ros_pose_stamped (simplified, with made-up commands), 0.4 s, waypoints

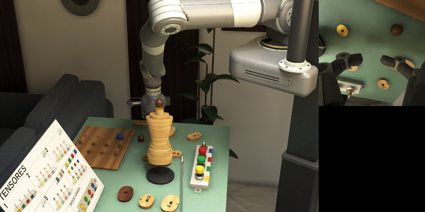R 483 144 73, -1 0 -100, 70 -71 -1, 36, tips 0 -31 158, 30 123 159, 0 29 160, -30 125 157. Base. Camera -520 1336 981, 56 -69 -45, -78 -63 -1
pose: {position: {x: 0.4830, y: 0.1440, z: 0.0726}, orientation: {x: -0.926, y: -0.378, z: 0.003, w: 0.002}}
gripper: {position: 0.0365}
thumb: {thumb_x: 0.0000, thumb_y: -0.0312, thumb_z: 0.1581}
index: {index_x: 0.0303, index_y: 0.1227, index_z: 0.1588}
middle: {middle_x: 0.0000, middle_y: 0.0286, middle_z: 0.1601}
ring: {ring_x: -0.0303, ring_y: 0.1250, ring_z: 0.1566}
base: {forward: 0.0000, left: 0.0000, turn_left: 0.000}

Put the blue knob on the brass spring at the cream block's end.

pose: {position: {x: 0.5375, y: 0.1602, z: 0.0676}, orientation: {x: -0.818, y: -0.575, z: -0.001, w: 0.001}}
gripper: {position: 0.0366}
thumb: {thumb_x: 0.0000, thumb_y: -0.0314, thumb_z: 0.1577}
index: {index_x: 0.0303, index_y: 0.1259, index_z: 0.1564}
middle: {middle_x: 0.0000, middle_y: 0.0287, middle_z: 0.1600}
ring: {ring_x: -0.0303, ring_y: 0.1246, ring_z: 0.1575}
base: {forward: -0.0002, left: 0.0001, turn_left: 0.000}
